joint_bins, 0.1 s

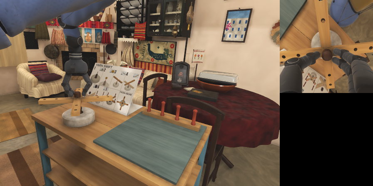R joints 117 3 -105 113 -66 19 60, 558 186 164, 0 2 -100, -78 63 1, 38, tips 0 -31 177, 15 30 178, -15 30 178. Torso joints 632. Base. Camera 188 -628 446, 69 66 -31, 70 -71 5

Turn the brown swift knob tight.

131 127 125 128 131 129 92 64 128 128 128 128 128 128 128 128 128 128 128 128 128
